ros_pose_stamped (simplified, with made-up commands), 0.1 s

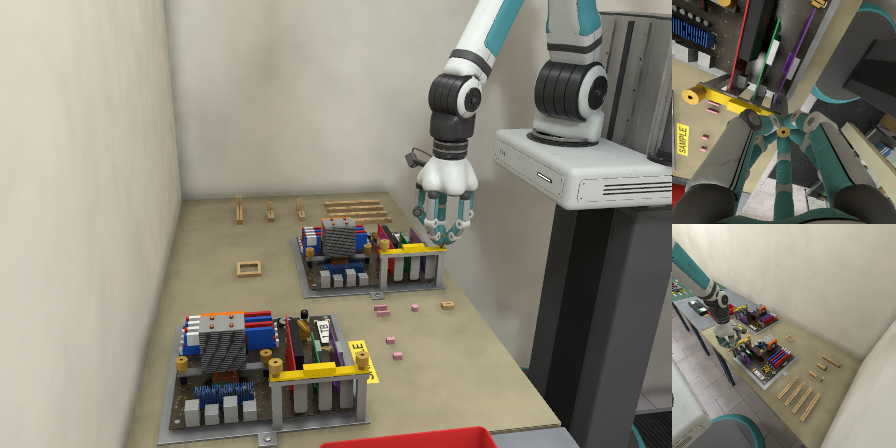R 384 183 910, 0 0 -100, -86 52 0, 11, tips 0 -13 146, 12 -4 147, 8 10 146, -8 12 146, -14 -4 146. Base. Camera 760 1122 1332, -17 -91 -38, -98 18 1
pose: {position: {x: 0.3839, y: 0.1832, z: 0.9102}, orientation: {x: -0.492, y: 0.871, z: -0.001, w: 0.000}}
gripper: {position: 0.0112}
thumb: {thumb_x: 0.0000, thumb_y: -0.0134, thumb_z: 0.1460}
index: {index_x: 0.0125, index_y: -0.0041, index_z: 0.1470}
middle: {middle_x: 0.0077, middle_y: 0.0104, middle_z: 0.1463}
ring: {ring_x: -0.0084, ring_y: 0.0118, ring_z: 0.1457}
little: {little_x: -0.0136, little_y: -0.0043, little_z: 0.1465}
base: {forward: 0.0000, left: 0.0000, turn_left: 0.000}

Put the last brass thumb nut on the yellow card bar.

pose: {position: {x: 0.3841, y: 0.1831, z: 0.9113}, orientation: {x: -0.492, y: 0.871, z: -0.002, w: 0.000}}
gripper: {position: 0.0000}
thumb: {thumb_x: 0.0000, thumb_y: -0.0044, thumb_z: 0.1410}
index: {index_x: -0.0024, index_y: 0.0009, index_z: 0.1379}
middle: {middle_x: 0.0008, middle_y: 0.0011, middle_z: 0.1400}
ring: {ring_x: -0.0003, ring_y: 0.0023, ring_z: 0.1386}
little: {little_x: 0.0010, little_y: -0.0015, little_z: 0.1384}
